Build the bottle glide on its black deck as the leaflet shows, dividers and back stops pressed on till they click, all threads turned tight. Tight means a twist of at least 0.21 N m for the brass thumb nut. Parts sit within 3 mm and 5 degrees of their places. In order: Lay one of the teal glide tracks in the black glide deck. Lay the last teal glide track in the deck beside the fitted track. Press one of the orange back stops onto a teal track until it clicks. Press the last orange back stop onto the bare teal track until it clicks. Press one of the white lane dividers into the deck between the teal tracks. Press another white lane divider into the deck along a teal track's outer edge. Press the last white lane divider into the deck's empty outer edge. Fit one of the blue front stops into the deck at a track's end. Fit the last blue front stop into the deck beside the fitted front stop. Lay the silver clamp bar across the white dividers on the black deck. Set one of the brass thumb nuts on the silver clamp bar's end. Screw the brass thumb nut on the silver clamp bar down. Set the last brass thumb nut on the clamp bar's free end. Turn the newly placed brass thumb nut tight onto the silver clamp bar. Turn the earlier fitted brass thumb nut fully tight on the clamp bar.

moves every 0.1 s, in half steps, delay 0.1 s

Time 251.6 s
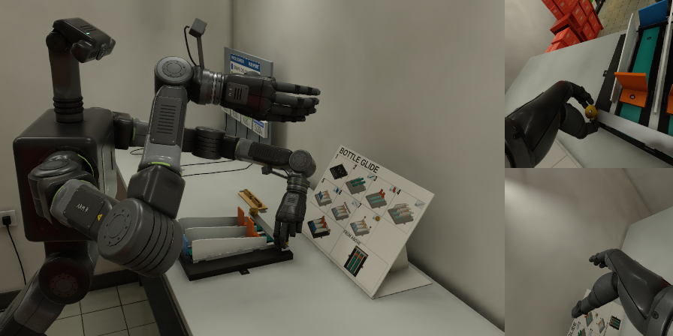C520 R523542481575511565564508424096t515488623i521606624m504606625r487607622l472604602e464585410 L529665555499600501526499596038t515480624i523426626m506427625r490458559l478459553e471610610

L497498500498404499500r500499503l500500503
L497496500498412499500m500502500r500500502l500500502
L497498500498420499500r500500502
L497496500497446500500e490478523
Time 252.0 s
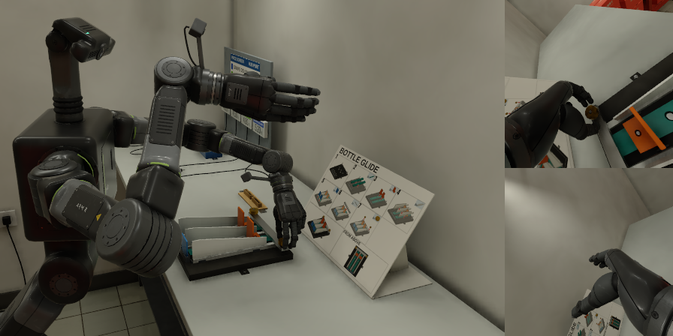C520 R523542481575511565564508424096t515488623i521606624m504606625r487607622l472604602e464585410 L529665555500600501461499592041t515481624i523426626m506425625r490458563l478460557e463609626

L497496500497476500500l501500501
Lr500501501
hold
Ll500501501
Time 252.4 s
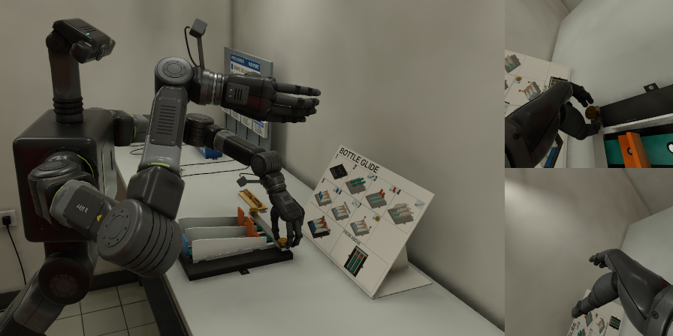C520 R524543481575511565564508424096t515488623i521606624m504606625r487607622l472604602e464585410 L529665554500600500440500580041t515481624i523426626m506425625r490460566l479460559e461606629

L497498500t500498500i500501500
L499500502t500492499i500505499m500504499r500500499l500501500
Lt500496500i500505500m500504500r499500500l500500501
L499500502t500496500i500505500m500504500r500500501
Lt500497500i500504500m500504500r500500501
Li500505500m500504500
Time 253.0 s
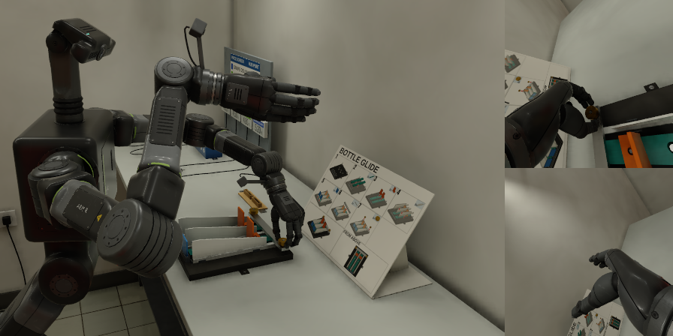C520 R523542481575511565564508424096t515488623i521606624m504606625r487607622l472604602e464585410 L529665554499600500440500580032t515476624i523431625m506429625r490460566l478461560e462607629

Lt500497500i500505500m500504500
Lt500497500i501500500m500504500
Lt500501500m500504500
Lm500504500
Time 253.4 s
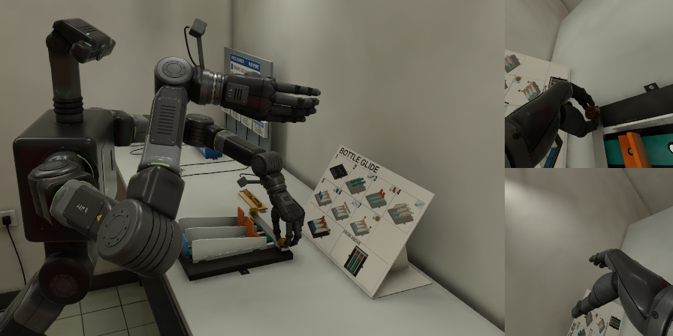C520 R523543481575511565564508424096t515488623i521606624m504606625r487607622l472604602e464585410 L529665554499600500440500580025t515474624i524433626m506434625r490460566l478461560e462607629

Lt500493498i499505499m500502499r500500499l500500499
Lt501484496i498510498m500506497r500500497l501500497
L499498502500512500500t501487497i499508498m500504498
L499498502500538500500t501487497m500505498r500500497l501499497
L499498502500564500500t501485496i499508498m500507498r500500497l501500497
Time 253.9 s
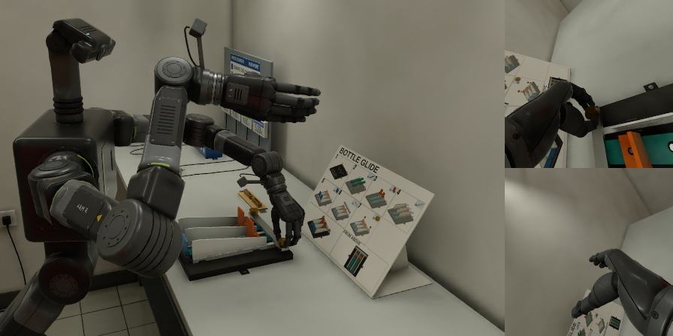C520 R523543481575511565564508424096t515488623i521606624m504606625r487607622l472604602e464585410 L529665554499600500442500582022t516472624i524435625m506435625r490460564l479461558e462607629

L499498502500580500500t499484495m500507497r500500497
L498498499498580499500t497483495i498510497r500500497l500500498
L497498497498554499500t495481494i498512496m500507497r500500497l500500498
Lt493478493i499513496m500507497l500500498
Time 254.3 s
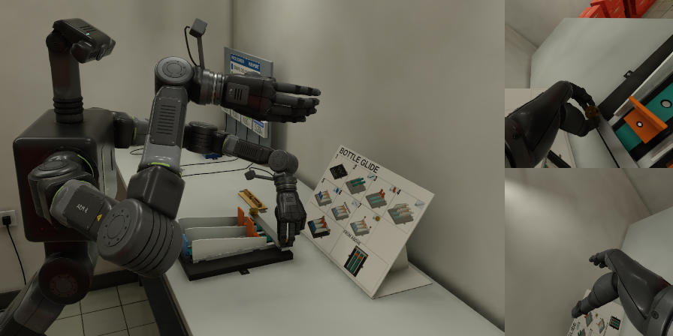C520 R524543481575511565564508424096t515488623i521606624m504606625r487607622l472604602e464585410 L529665554499600500494500600021t522472624i523435625m506437624r490460560l479460555e467611619

Lt491477492i499513496r500499497l500499498
Ll500499498
L499496502
L499498502501512498500
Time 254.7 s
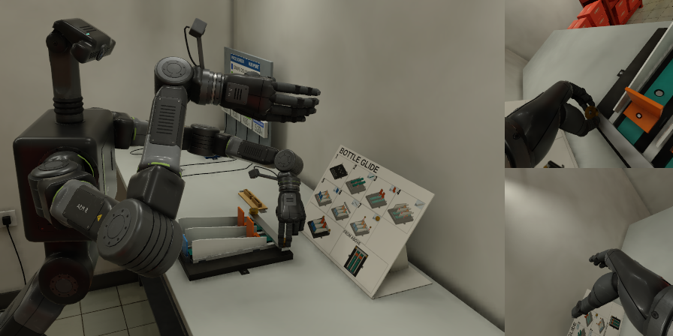C520 R523542481575511565564508424096t515488623i521606624m504606625r487607622l472604602e464585410 L529665554499600500498500600020t520472624i524436625m505437624r490460557l479460552e467611619

L500498500501532498500t492477491m500508497r499499499l500499499
L500496500500538500500
hold
L500496500498508499500t491477492r500498499
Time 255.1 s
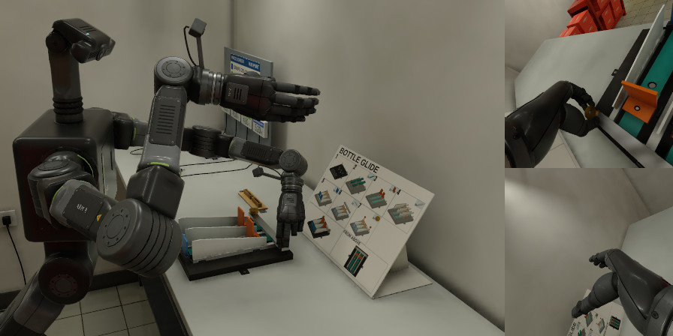C520 R523542481575511565564508424096t515488623i521606624m504606625r487607622l472604602e464585410 L529665554499600500514500599020t519471624i524436625m505437624r490459556l478459551e469611614

hold
hold
L500498500501538498500e522486453
L501498498501572498500
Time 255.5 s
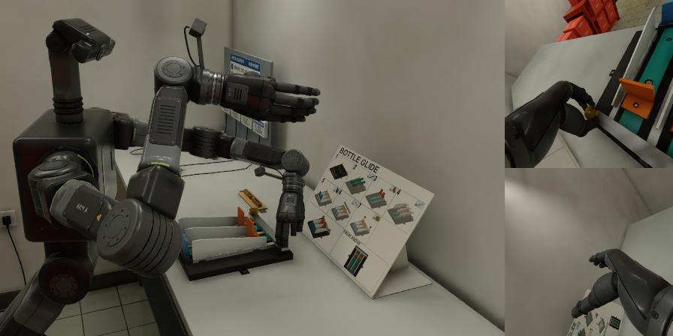C520 R523542481575511565564508424096t515488623i521606624m504606625r487607622l472604602e464585410 L529665554500600500517500598020t518471624i524436625m505436624r490457556l478458551e469612613

L501498498500558500500t491478492m501509497
L500498497500526500500
hold
hold
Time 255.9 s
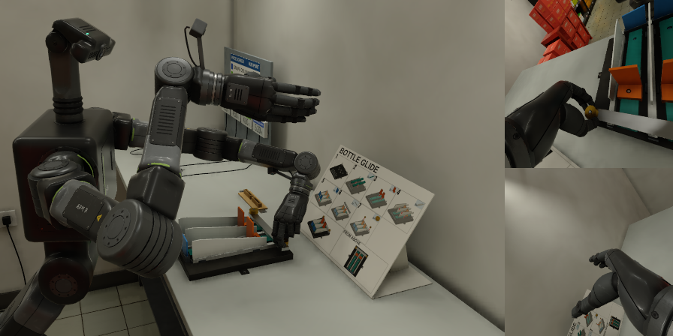C520 R524543481575511565564508424096t515488623i521606624m504606625r487607622l472604602e464585410 L529665554500600500549500587020t513471624i524436625m506437624r490457556l478458551e474609600

Lt500478492m500506497
L497496500500514500500
L499498502500538500500
L497498500500544500500t501478493m499507498
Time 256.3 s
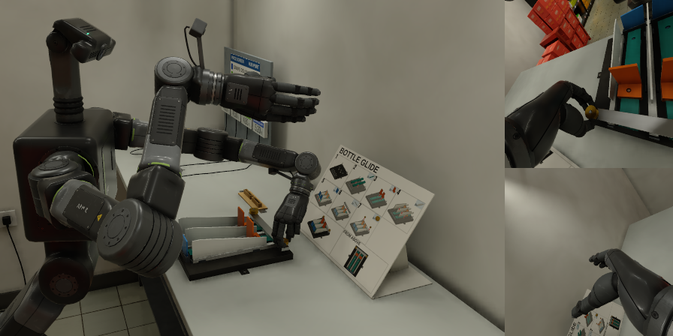C520 R523542481575511565564508424096t515488623i521606624m504606625r487607622l472604602e464585410 L529665554500600500552500585019t511471623i524435625m507437624r490457556l478458551e474609599

L496496502501526498500
hold
L495498503500502500500t498477492m500504499
L495498503
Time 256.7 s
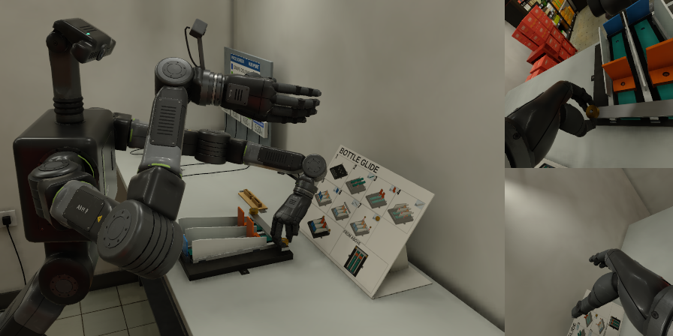C520 R524543481575511565564508424096t515488623i521606624m504606625r487607622l472604602e464585410 L530665554500600500568500574020t514471624i524434626m505439624r490457556l478458551e476607588

hold
Lt499483495i499511497m500503499
Lt499494498i500504499m500501499
Lt500501500i500499500m500499500
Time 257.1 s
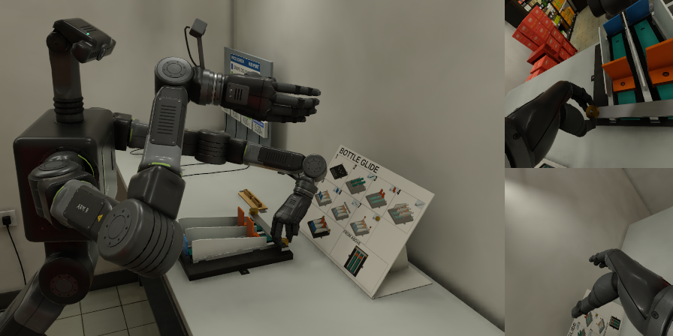C520 R524543481575511565564508424096t515488623i521606624m504606625r487607622l472604602e464585410 L530665554500600500568500574023t514473624i524433626m505438624r490457556l478458551e476607588

Lt500501500i500499500
Lt499501500i500498500m500498500
Lt499502500i500498500m500497500
Lt500505500i500495500m500493500r500501501l500501501
Lt501508500i500494500m501489501r500501502
Lt501505500i500496500r500502506l501502505
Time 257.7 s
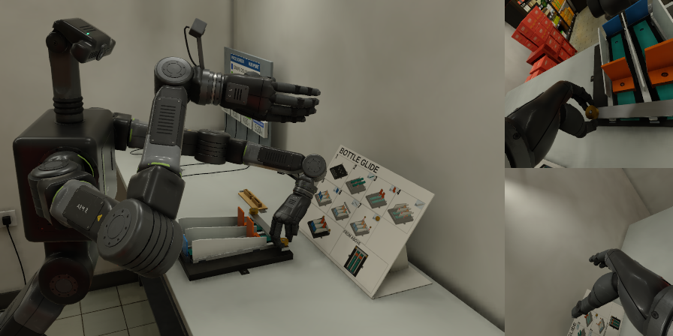C520 R523542481575511565564508424096t515488623i521606624m504606625r487607622l472604602e464585410 L529665554500600500568500573031t514476624i524429626m505432624r490458556l478459551e476607588

Lm501496500r500501505l501501504
hold
Lr500502503l500500502
Lt501500500r500502503
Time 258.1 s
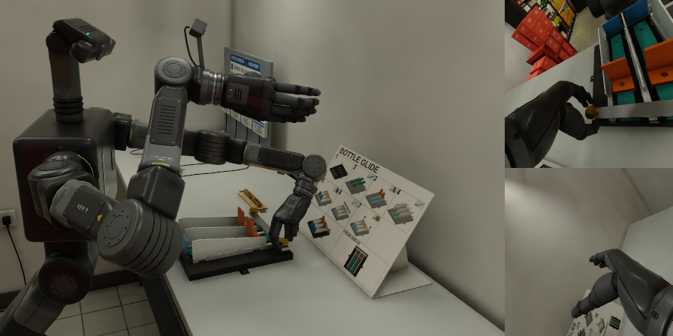C520 R524543481575511565564508424096t515488623i521606624m504606625r487607622l472604602e464585410 L529665554500600500568500573039t514480624i524426626m506426625r490459561l479460555e476607588

Lr500501503l500500502
hold
Ll500500502
Lt500503500i500496499m500496500r500499501
L496494502r500499501
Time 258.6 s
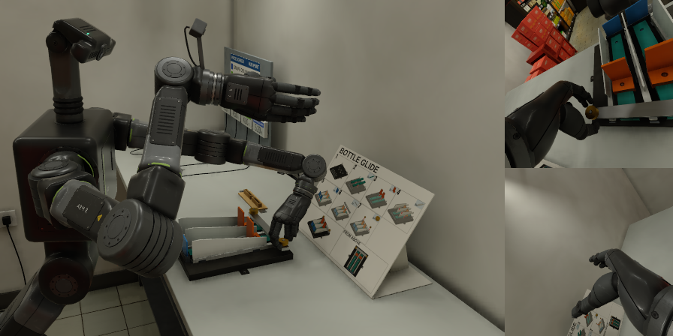C520 R523543481575511565564508424096t515488623i521606624m504606625r487607622l472604602e464585410 L529665554500600500568500573039t515480624i524426626m506426625r490461565l478461558e476607588

L496484502i500497500l501500501
L496466505
L492450509500500494500t500506500i500495500m500495500
L484438518498500487500t500511500i500490500m500490500e493476586
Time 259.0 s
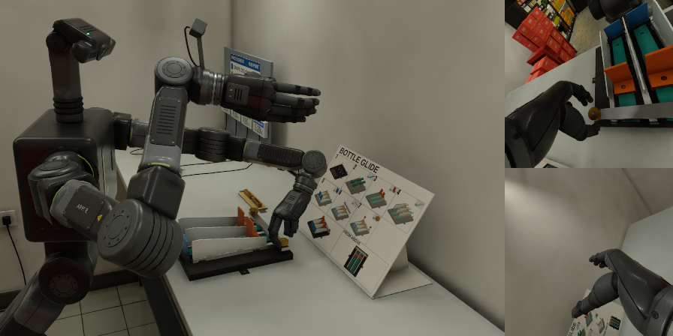C520 R524543481575511565564508424096t515488623i521606624m504606625r487607622l472604602e464585410 L529661554500600500568500573046t515483624i524423625m506422625r490460566l479461559e476606590

L477428527496500480500t500512500i500489500m500489500
L469416536492500475500
L462408538492500469500
L461404540492502467500e452464606
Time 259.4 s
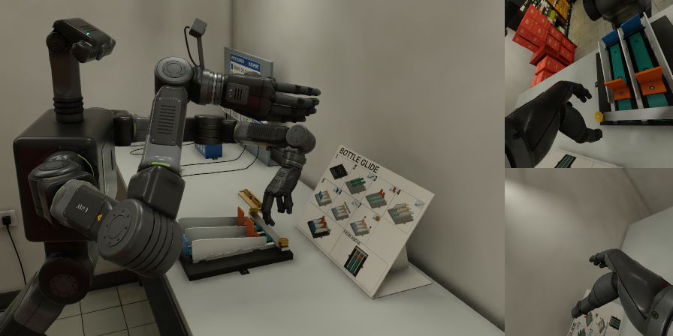C520 R523542481575511565564508424096t515488623i521606624m504606625r487607622l472604602e464585410 L525645560516599497567492574069t515495624i524411625m506411625r490460566l479461559e472601611

L458404543491502464500
L455412546493500465500
L449422556493500465500
L443448567492500467500
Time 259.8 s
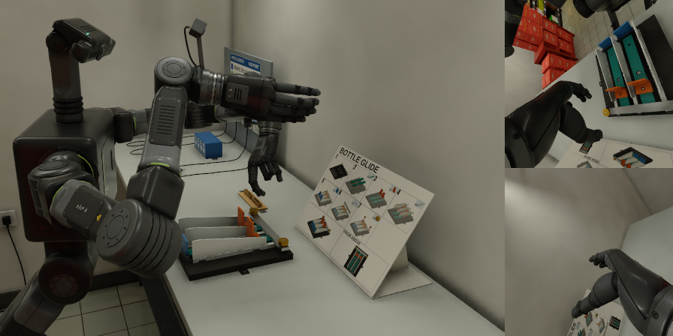C520 R523542481575511565564508424096t515488623i521606624m504606625r487607622l472604602e464585410 L517626569541591492563478574070t515496624i524411625m506411625r490460566l479461559e460594633

L440472573492502469500
L443492570494502476500e404508576
L452504556496500480500
L464508543496500486500
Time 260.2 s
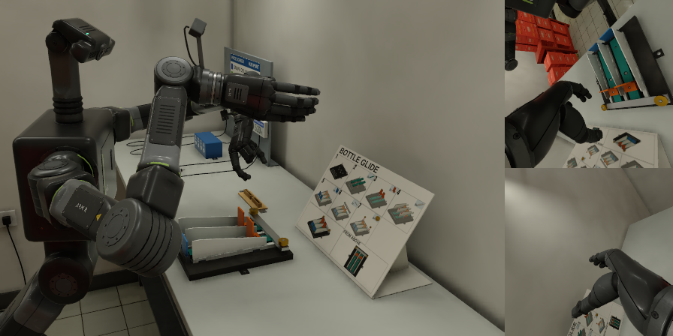C520 R523542481575511565564508424096t515488623i521606624m504606625r487607622l472604602e464585410 L507621583558580488558469575070t515496624i524411625m506411625r490460566l479461559e442595650

L474506528498500493500
L488502514500500497500
hold
hold
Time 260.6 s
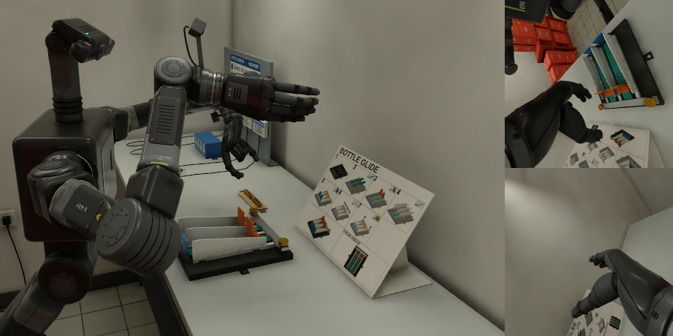C520 R523542481575511565564508424096t515488623i521606624m504606625r487607622l472604602e464585410 L502622588563577487556467576070t515496624i524411625m506411625r490460566l479461559e431596656

hold
hold
L497498500
hold
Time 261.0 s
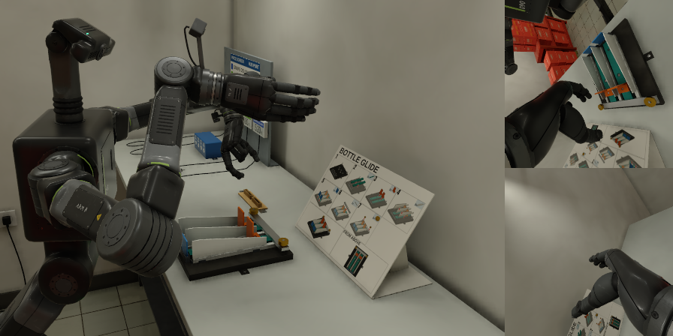C520 R523542481575511565564508424096t515488623i521606624m504606625r487607622l472604602e464585410 L503622588563577487556467576070t515496624i524411625m506411625r490460566l479461559e431596656

hold
hold
hold
hold
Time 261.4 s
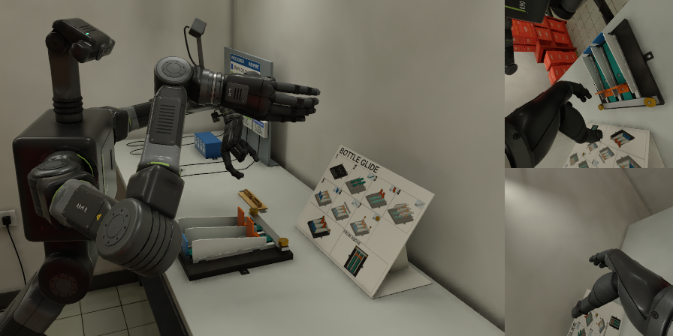C520 R523542481575511565564508424096t515488623i521606624m504606625r487607622l472604602e464585410 L503622588563577487556467576070t515496624i524411625m506411625r490460566l479461559e431596656

done
